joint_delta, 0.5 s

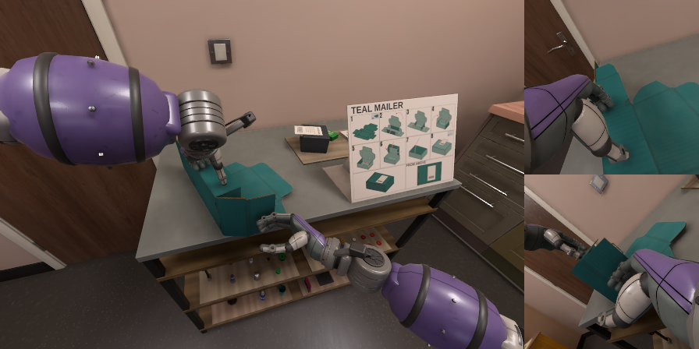R joints 15 50 -23 119 135 -10 -12, 416 -88 915, 12 99 -10, 99 -12 0, 46, tips 15 17 125, 21 77 126, 4 77 125, -13 78 122. L joints 134 18 -110 101 63 -78 117, 569 4 1006, 11 -14 -98, -90 -43 -4, 72, tips 15 -3 124, 21 -90 125, 4 -91 125, -12 -92 122. Torso joints 421. Base. Head -14 40. Camera 170 -21 1312, 74 -19 -64, -25 -97 0

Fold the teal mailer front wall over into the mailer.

R751479401277532302539501t500500500i500500500m500501500r500500500 L488499493496493508504501t500500500i500500500m499499501r500500500 T499 B500500500
